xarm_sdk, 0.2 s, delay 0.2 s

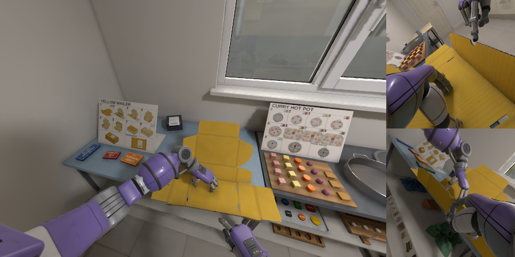R 288 -79 823, 23 14 -96, 82 51 27, 0, tips 33 78 94, 28 110 121, 5 40 64, -10 37 59. L 464 48 797, 0 -1 -100, 0 100 -1, 63, tips 14 -6 123, 21 -84 125, 5 -85 125, -12 -86 122. Base. Camera 138 21 1395, 78 19 -60, 24 -97 0
right.set_servo_cartesian([288.4, -79.0, 822.6, 164.2, 0.0, 122.1])
right.set_gripper_position(0)
right.move_thumb(32.9, 77.8, 94.1)
right.move_index(28.4, 109.6, 121.2)
right.move_middle(5.5, 40.4, 63.6)
right.move_ring(-9.6, 37.2, 58.8)
left.set_servo_cartesian([464.1, 47.6, 796.6, -179.3, 0.2, 179.9])
left.set_gripper_position(557)
left.move_thumb(13.6, -6.2, 123.4)
left.move_index(21.1, -83.7, 125.1)
left.move_middle(4.6, -84.5, 124.8)
left.move_ring(-12.1, -86.3, 121.8)
base.move(0.0, 0.0, 0.0)

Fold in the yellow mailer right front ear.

right.set_servo_cartesian([285.3, -107.3, 805.6, 164.4, -1.5, 112.3])
right.move_index(28.5, 109.5, 121.2)
right.move_ring(-9.7, 37.2, 58.7)
left.set_servo_cartesian([461.5, 48.5, 785.9, -178.8, -0.2, 179.9])
left.set_gripper_position(544)
left.move_thumb(15.3, -9.1, 123.9)
left.move_index(20.9, -84.1, 125.3)
left.move_middle(4.4, -85.0, 125.0)
left.move_ring(-12.1, -86.2, 121.8)
base.move(0.1, 0.0, 0.0)
